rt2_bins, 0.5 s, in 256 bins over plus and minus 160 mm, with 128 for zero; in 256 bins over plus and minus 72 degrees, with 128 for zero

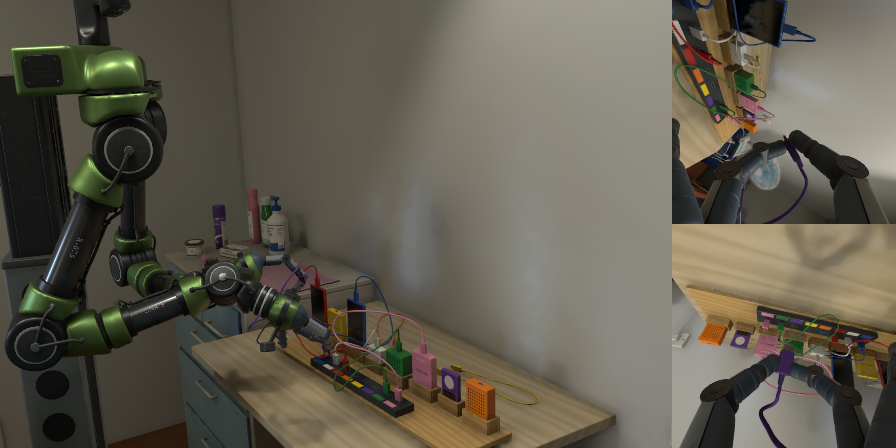R 412 -217 187, 65 23 -72, -52 82 -22, 53, tips 0 -13 145, 12 103 128, -12 11 144. L 404 -29 260, 93 -25 -26, 32 24 92, 50, tips 0 14 145, 12 -103 128, -12 -3 143. Base. Camera 147 -1555 748, 22 95 -23, 97 -23 -5

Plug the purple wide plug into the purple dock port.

0 145 155 88 119 128 135 178 128 128 128 128 128 128 128 128 128 138 129 48 110 125 117 183 128 128 128 128 128 128 128 128 128 128 128 128
